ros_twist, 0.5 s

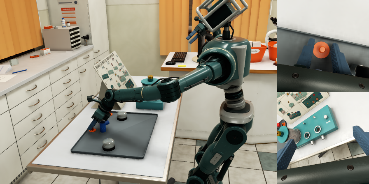R 287 -315 333, 67 32 -67, 4 -92 -39, 110. L 602 475 32, 58 11 -81, 17 -98 -1, 32. Base. Camera -91 1487 659, 37 -86 -35, -93 -38 -4

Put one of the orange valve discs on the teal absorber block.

right_twist: {linear: {x: 0.000, y: 0.000, z: 0.000}, angular: {x: 0.00, y: 0.00, z: 0.00}}
right_gripper: {position: 0.110}
left_twist: {linear: {x: 0.000, y: 0.000, z: 0.000}, angular: {x: 0.00, y: 0.00, z: 0.00}}
left_gripper: {position: 0.000}
cmd_vel: {linear: {x: 0.000, y: 0.000}, angular: {z: 0.000}}
